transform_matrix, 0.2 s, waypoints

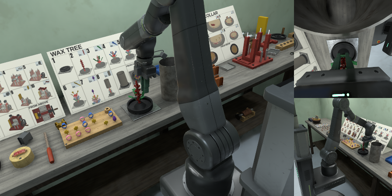R 486 -6 88, 0 12 -99, -100 -2 -1, 15. Base. Camera -280 338 584, 76 -35 -54, -47 -88 -10
matrix: 0.023 -1.000 0.003 0.486 -0.992 -0.022 0.121 -0.006 -0.121 -0.006 -0.993 0.088; gripper: 0.015
base: 0.000 0.000 0.000

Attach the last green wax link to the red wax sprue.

matrix: 0.022 -1.000 0.003 0.486 -0.992 -0.022 0.121 -0.006 -0.121 -0.006 -0.993 0.087; gripper: 0.025
base: 0.000 0.000 0.001
